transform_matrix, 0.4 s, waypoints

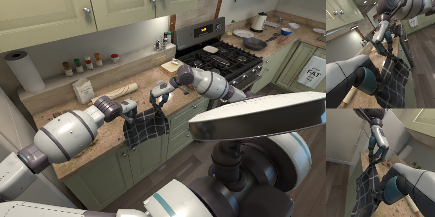R 613 -138 1094, 7 11 -99, 53 84 13, 0, tips 21 48 153, 30 65 155, 8 60 154. L 604 32 1100, 8 -11 -99, -56 82 -14, 0, tips 18 -51 153, 30 -61 154, 6 -67 155. Base. Camera 32 287 1796, 55 -45 -71, -60 -80 4
right matrix: -0.848 0.526 0.070 0.613 0.530 0.840 0.113 -0.138 0.001 0.133 -0.991 1.094; gripper: 0.000; thumb: 0.021 0.048 0.153; index: 0.030 0.065 0.155; middle: 0.008 0.060 0.154
left matrix: -0.825 -0.560 0.083 0.604 -0.566 0.817 -0.113 0.032 -0.004 -0.140 -0.990 1.100; gripper: 0.000; thumb: 0.018 -0.051 0.153; index: 0.030 -0.061 0.154; middle: 0.006 -0.067 0.155
base: 0.000 0.000 0.000

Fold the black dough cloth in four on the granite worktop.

right matrix: -0.847 0.527 0.072 0.664 0.532 0.840 0.112 -0.139 -0.002 0.133 -0.991 1.068; thumb: 0.026 0.084 0.137; index: 0.028 0.042 0.143; middle: 0.007 0.049 0.148
left matrix: -0.820 -0.565 0.093 0.658 -0.573 0.811 -0.116 0.032 -0.010 -0.149 -0.989 1.074; thumb: 0.026 -0.085 0.137; index: 0.028 -0.039 0.144; middle: 0.007 -0.055 0.149
